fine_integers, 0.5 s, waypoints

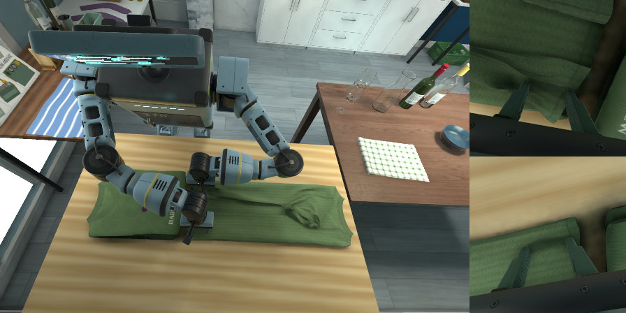R 505 157 23, 14 1 -99, 1 -100 -1, 54. L 328 152 19, -1 0 -100, 0 -100 0, 54. Base. Camera 692 227 890, -52 6 -85, -3 100 9
50539,15728,2258,-31207,-128,-2155,5428,32838,15198,1920,31372,20,-143,5407,0,0,0

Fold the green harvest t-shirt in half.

50534,15726,1557,-31188,-122,-2218,5428,32841,15171,1373,31366,25,-149,5406,-12,16,0
